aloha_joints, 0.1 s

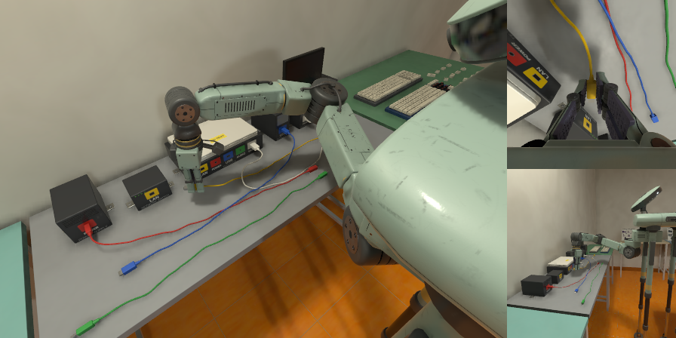R joints 35 101 -77 108 104 -94 18, 665 175 76, 4 7 -100, -84 55 0, 15. Torso joints 561. Base. Camera 136 326 591, 62 -41 -67, -60 -80 -6
[0.619, 1.767, -1.341, 1.893, 1.809, -1.645, 0.320, 0.12, 0.561, 0.000, 0.000, 0.000]

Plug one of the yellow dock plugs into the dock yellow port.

[0.638, 1.787, -1.334, 1.891, 1.818, -1.649, 0.475, 0.00, 0.561, 0.000, 0.000, 0.000]
